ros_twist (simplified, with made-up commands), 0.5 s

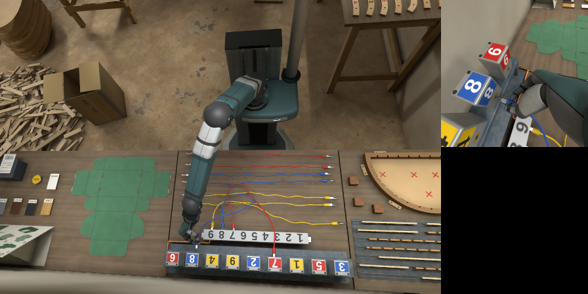R 704 -250 155, 56 41 -72, 1 -87 -48, 2, tips 16 35 124, 16 59 124, 7 45 62. Base. Camera 755 30 1388, -37 -14 -92, -5 99 -14

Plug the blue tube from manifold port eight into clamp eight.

twist: {linear: {x: 0.016, y: -0.001, z: 0.000}, angular: {x: 0.00, y: 0.00, z: 0.01}}
gripper: {position: 0.000}
thumb: {thumb_x: 0.005, thumb_y: 0.026, thumb_z: -0.013}
index: {index_x: 0.006, index_y: -0.026, index_z: -0.014}
middle: {middle_x: 0.000, middle_y: 0.000, middle_z: 0.000}
cmd_vel: {linear: {x: 0.000, y: 0.000}, angular: {z: -0.002}}
